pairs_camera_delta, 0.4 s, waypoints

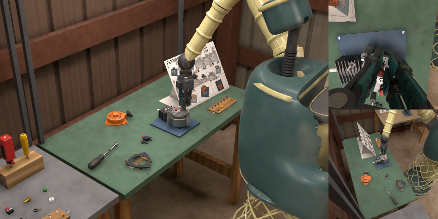R 107 -37 2356, -1 87 50, 48 44 -76, 12. Base. Camera 1279, 0 -86 -50

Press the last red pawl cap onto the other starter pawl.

position x=+0 y=+7 z=+3 grip=-11 | base forward=+0 left=+0 turn_left=+0.0
